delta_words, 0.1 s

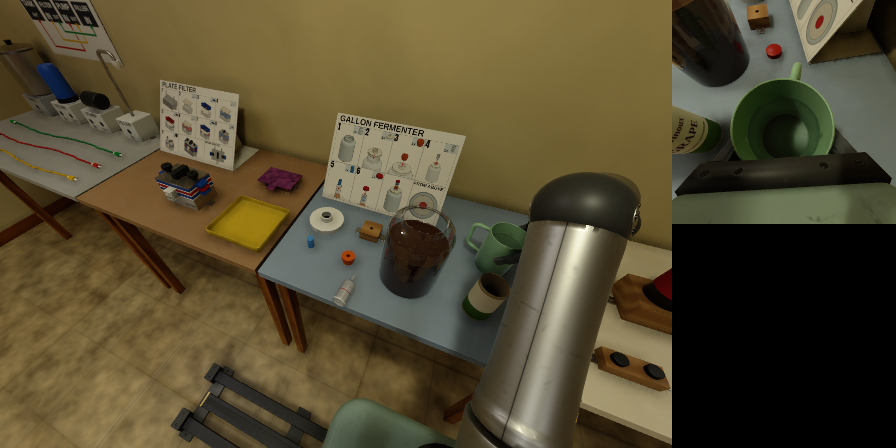R 457 564 453, -56 77 31, 48 -1 88, 91. Base. Camera 649, 0 72 69, 100 0 0

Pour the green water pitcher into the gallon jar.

R right 0 tipaway 0 close 10
